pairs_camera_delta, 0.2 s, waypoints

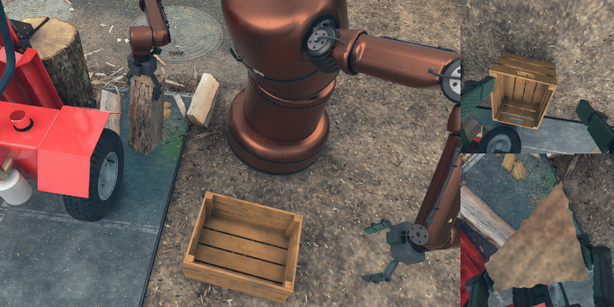R -353 -255 1378, -15 56 82, 92 38 -9, 102. L 411 305 1012, -41 44 80, -27 78 -56, 138. Camera 1416, 7 -57 -82

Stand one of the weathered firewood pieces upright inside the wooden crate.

R: position x=+42 y=+26 z=-39 rotation rx=-1.0 ry=-4.4 rz=-6.5 grip=-9 | L: position x=+0 y=+0 z=+0 rotation rx=+0.0 ry=-0.1 rz=+0.1
